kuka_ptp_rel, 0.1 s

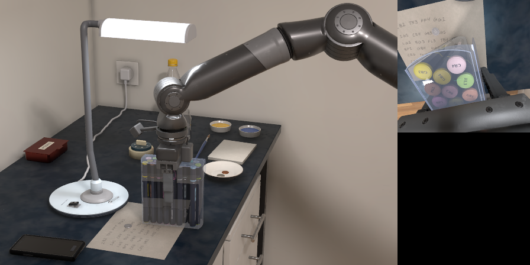R joints 62 59 44 69 -41 67 -158, 602 -455 82, -1 1 -100, -63 -78 0, 69. Camera 1180 729 710, -45 -82 -35, -88 47 1

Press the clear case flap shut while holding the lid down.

GRIP(41.9)
